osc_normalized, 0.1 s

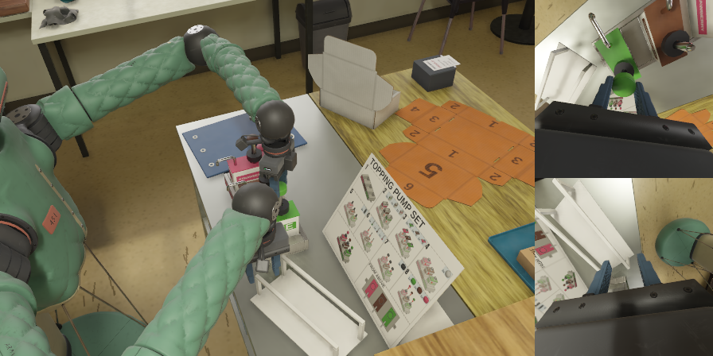R 640 -300 202, 0 0 -100, -99 -17 0, 46. L 720 -48 206, 0 0 -100, 54 84 0, 37. Camera 597 -959 1082, 8 73 -68, 99 -16 -6

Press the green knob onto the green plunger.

[0.000, 0.000, 0.000, 0.000, 0.000, 0.000, 0.17, -0.001, 0.000, -0.020, 0.002, -0.004, 0.000, 0.09]
